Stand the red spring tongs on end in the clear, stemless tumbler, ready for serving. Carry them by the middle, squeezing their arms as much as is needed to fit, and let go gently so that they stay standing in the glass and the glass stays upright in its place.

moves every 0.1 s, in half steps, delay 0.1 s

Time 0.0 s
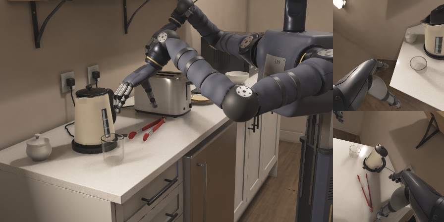C517 R496560658500600500404500473096t515488623i521606624m504606625r487607622l472604602e561552721 L475582546500600500596500527096t515512623i521394624m504394625r487393622l472396602e546568496

hold
R500494500e500496500 L500496500
R500484500e500484500 L500484500e500484500
R500468500e496472499 L500468500e500468500
R501454499e479482493 L501454499e500456500
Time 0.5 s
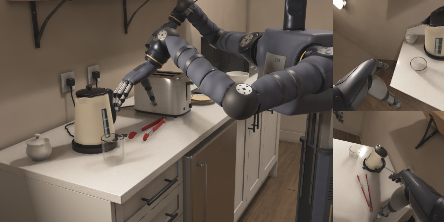C517 R496556658500600500404500473096t515488623i521606624m504606625r487607622l472604602e561549721 L474578546500600500596500527096t515512623i521394624m504394625r487393622l472396602e546564496

R501444499e465490487 L501444499e499450501
R499448499e477476491 L500448500e499452501
R499454499e494462497 L500454500e500456500
R500456500e499458499 L500456500e500456500
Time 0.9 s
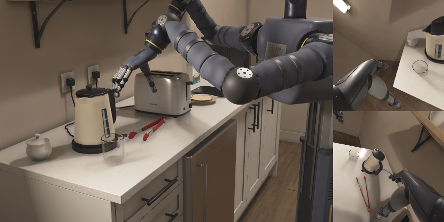C517 R496545658500600500404500473096t515488623i521606624m504606625r487607622l472604602e556543719 L474567546500600500596500527096t515512623i521394624m504394625r487393622l472396602e546554496

R503456500e501454501 L503456500e500456500
R503456500e500456500 L501456501e500456500
R500464500e515444507 L500464500e501460499
R499478499e539424515 L500478500e503472497
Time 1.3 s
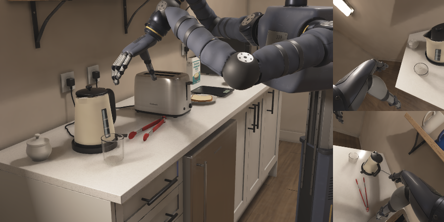C517 R496536658500600500404500473096t515488623i521606624m504606625r487607622l472604602e557533720 L475558546500600500596500527096t515512623i521394624m504394625r487393622l472396602e546544496

Re531450512 L501492499
L501498499
R500500500
hold
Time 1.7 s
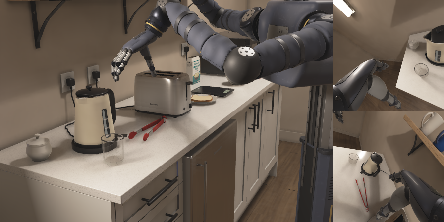C517 R496535658500600500404500473096t515488623i521606624m504606625r487607622l472604602e561526721 L475557546500600500596500527096t515512623i521394624m504394625r487393622l472396602e546543496

hold
R496518496500508500500t500506501i500494501m500493500r500493500l500495503 L503498494
R489542491500516500500t500512501i500488501m500488500r500488500l500491505 L506498486
R480568486500524500500t500512501i500487501m500488500r500488500l500491504 L507500479
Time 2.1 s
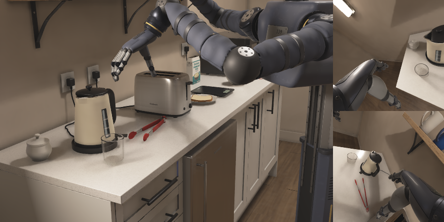C517 R494540657500600500402500479090t515494624i521599626m504600625r488600622l472600605e562526721 L475557545500600500596500527096t515512623i521394624m504394625r487393622l472396602e547543495

R473588481500530500500t500513500i500488500m500488500r500488500l501490504 L506500475
R471598478500530500500t500505500i500499500m500498500r500494500l501494502e465552487 L506500472
R472598480500528500500t500510500i500496500m500497500r500494500l500495502 L506500472
R476596484501528501500t500504500m500497500l500496501 L507500473
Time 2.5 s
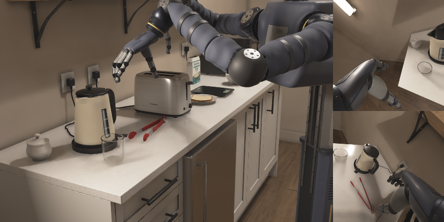C517 R488560653501600500400501501071t515505624i521591626m504592625r488589622l473590609e555536718 L476557539500600500596500527096t515512623i521394624m504394625r487393622l472396602e549544491

R480598486501528501500m500495500r500496500 L509500472
R482600484500526500500i500497500m500495500 L510498473
R482600487500524500500t500509500i500496500m500498500 L509498475
R485602490501524501500t501520498i500491500m500496500 L504500482
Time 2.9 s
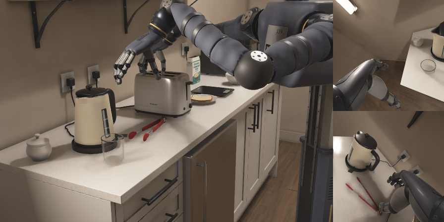C517 R484582650500600500402501521061t515510624i521585626m504586625r488585622l473587609e550550713 L478557533500600500596500527096t515512623i521394624m504394625r487393622l472396602e552544487

R486602491501524501500t500502500i500499500m500499500 L502500487
R489602491500522500500t500492500
R492600494500520500500 L501500499
R496598496500518500500
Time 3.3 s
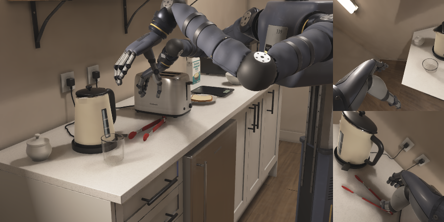C517 R481604649500600500407501537058t515511624i521584626m504585625r488585622l473587609e549563707 L479557531500600500596500527096t515512623i521394624m504394625r487393622l472396602e553545486

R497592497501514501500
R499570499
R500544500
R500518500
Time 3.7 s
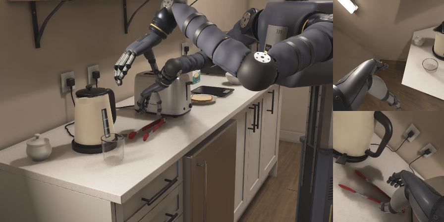C517 R481620648500600500409500542061t515509624i521584626m504585625r488585622l473587609e551570704 L479557531500600500596500527096t515512623i521394624m504394625r487393622l472396602e553545486

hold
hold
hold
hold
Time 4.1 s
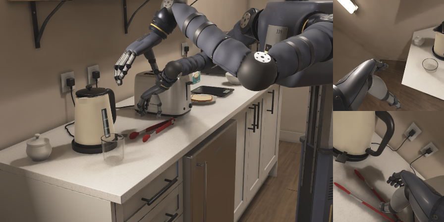C517 R481620648500600500409500542061t515509624i521584626m504585625r488585622l473587609e551570704 L479557531500600500596500527096t515512623i521394624m504394625r487393622l472396602e553545486

hold
R509498494496506501500
R516494487494514503500
R526492478493522504500
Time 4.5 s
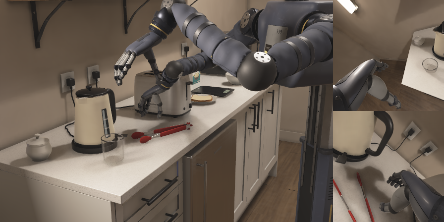C517 R482620647499600498412500547061t515509624i521584626m504585625r488585622l473587609e551571703 L479557531500600500596500527096t515512623i521394624m504394625r487393622l472396602e553545486

R532490472490526507500
R534492472490528507500
R533496474490530507500
R526502478490528507500
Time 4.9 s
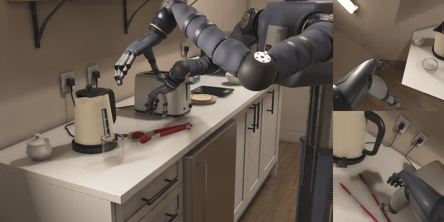C517 R489618641492599491423500564061t515509624i521584626m504585625r488585622l473587609e552578699 L479557531500600500596500527096t515512623i521394624m504394625r487393622l472396602e553545486

R520508483491526506500
R513512490494518503500
R506512494497510503500
hold
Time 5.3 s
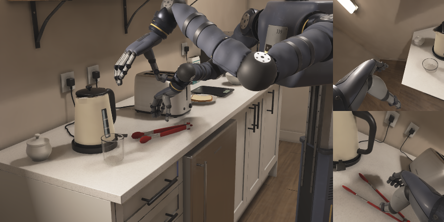C517 R492620638487598488433500575061t515509624i521584626m504585625r488585622l473587609e554583695 L479557531500600500596500527096t515512623i521394624m504394625r487393622l472396602e553545486

hold
hold
R506506494497508503500
R512514486494518508500
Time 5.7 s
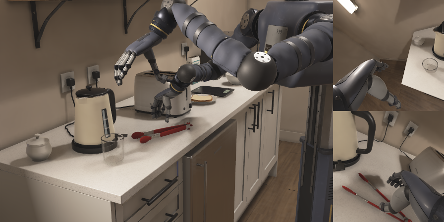C517 R492621638486598488435500576061t515509624i521584626m504585625r488585622l473587609e554584695 L479557531500600500596500527096t515512623i521394624m504394625r487393622l472396602e553545486

R514528483493520510500
R513538485494518508500
R509548492497512506500
R503550497t500505500i500496500m500496500r500496500l500496500e511510495
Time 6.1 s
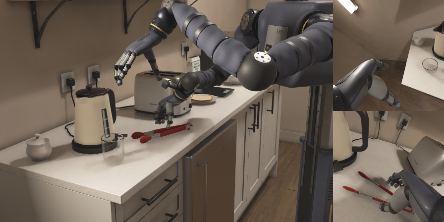C517 R495629635478597486445500584061t515509624i521584626m504585625r488585622l473587609e558590690 L479557531500600500596500527096t515512623i521394624m504394625r487393622l472396602e553545486

R500538500t500506500m500495500r500495500l500495500
R500522500i500495500m500495500r500495500
R500510500t500504500i500495500m500495500r500495500l500496500
Rt500504500i500495500m500495500r500495500l500495500
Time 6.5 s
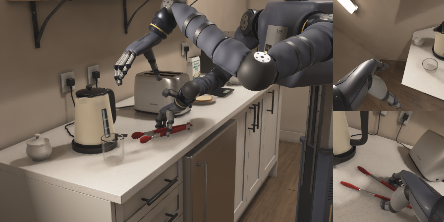C517 R495634635478597486446500584049t515515624i521579626m504579625r488580622l473582609e559590690 L479557531500600500596500527096t515512623i521394624m504394625r487393622l472396602e553545486

Ri500495500m500495500r500495500
Rt500504500i500499500m500495500r500495500l500496500
Rt500504500m500495500r500495500l500495500
Rt500501500i500498500m500499500r500494500l500494500
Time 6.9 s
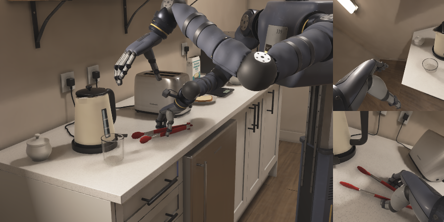C517 R494634635478597486446500584043t515517624i521577626m504574626r488574622l472576609e559590690 L479557531500600500596500527096t515512623i521394624m504394625r487393622l472396602e553545486

Rt501512498i500491499m500497499r500496500
Rt501523495i500485497m500494498r500498500
Rt502529492i500484496m500492497r500497499
Rt502521494m500495498r500495499
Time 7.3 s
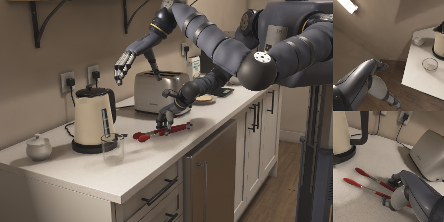C517 R495635635478597486446500584020t515533622i521567624m504569624r488571622l472571609e559590690 L479557531500600500596500527096t515512623i521394624m504394625r487393622l472396602e553545486

Rt502514496i499486497m500492499r500493498l500495500
Ri499486497r500498500l500494500
Rt501508498i499487497m500494500r500498500l500494500
Rt501511496i500488496m500494499l500494500
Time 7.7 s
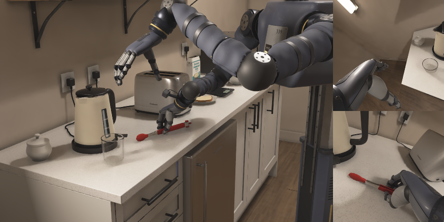C517 R494635635478597486446500584007t516539621i521560624m504562623r488566621l472566609e559590690 L479557531500600500596500527096t515512623i521394624m504394625r487393622l472396602e553545486

Rt501513495i500488496m500494499l500495500
Rt502515495r500498500l500496500
Rt502516494i499488496m500495498
Rt502517494i499488496m500494498
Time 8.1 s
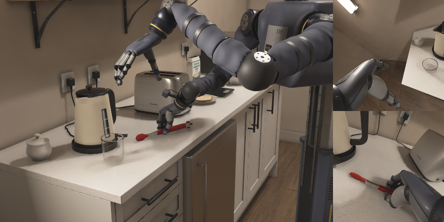C517 R494635635478597486446500584006t516538622i521559624m504560624r488564621l472562610e559590690 L479557531500600500596500527096t515512623i521394624m504394625r487393622l472396602e553545486

Ri499486495r500499500l501498499
Rm501493498r500499500
Rt501518493
hold
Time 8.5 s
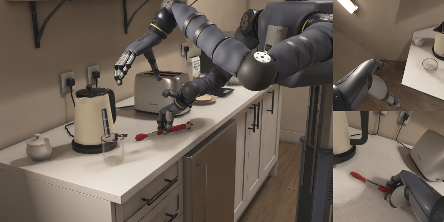C517 R494635635478597486446500584006t516538622i521559624m504559624r488563621l473560609e559590690 L479557531500600500596500527096t515512623i521394624m504394625r487393622l472396602e553545486

R501494499t501519492i499486495m500493497r500499500l500501500
R501482499
R499468499501496501500
R497460497510488504500
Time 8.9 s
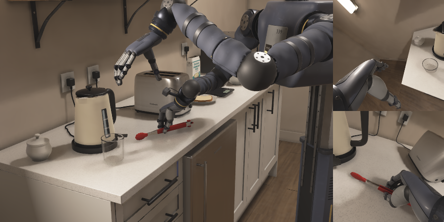C517 R494631635478597486445499583006t516538622i520559625m504559624r488562621l473561609e559590690 L479557531500600500596500527096t515512623i521394624m504394625r487393622l472396602e553545486

R499458493518480507500
R497458489523476509500
R493456484522474512500m501492497r500499500
R492456483522474512500
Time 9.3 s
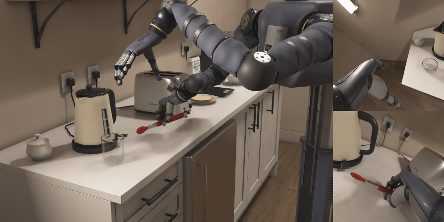C517 R493622633473596497432483571006t516538622i520559625m504559624r488562621l473561609e554587690 L479557531500600500596500527096t515512623i521394624m504394625r487393622l472396602e553545486

R490458479524474510500e469486497
R489460477524474510500e468486492
R486460474522474512500m500491496r500499500e470488493
R486460472522474512500e472488491
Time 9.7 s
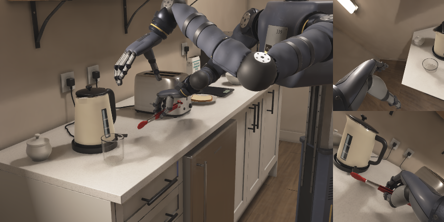C517 R490613628465593508422466552006t516538622i520558624m505559624r488561621l473561609e548585689 L479557531500600500596500527096t515512623i521394624m504394625r487393622l472396602e553545486

R485460470524474510500
R483460469523474509500
R482462467521474510500
R481464466522474512500
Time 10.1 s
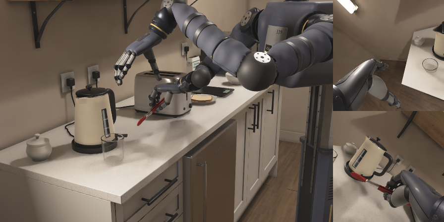C517 R486604622455588516417453529006t516538623i520558624m504558624r488560621l473561609e542582686 L479557531500600500596500527096t515512623i521394624m504394625r487393622l472396602e553545486

R479464464522474512500
R478464463522474512500
R478464463524472510500t501519493i500487495m500491495r500499500
R478466463524474510500
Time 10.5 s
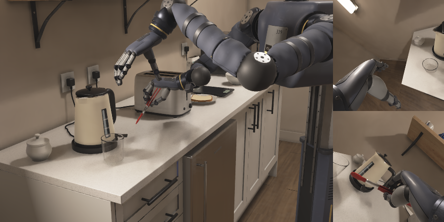C517 R481596614445581521418443503006t516537623i521558624m504558624r488560621l473561609e536579684 L479557531500600500596500527096t515512623i521394624m504394625r487393622l472396602e553545486

R476466461521474510500e472476491
R477468459521474510500
R476468461522474512500
R478470460522472512500
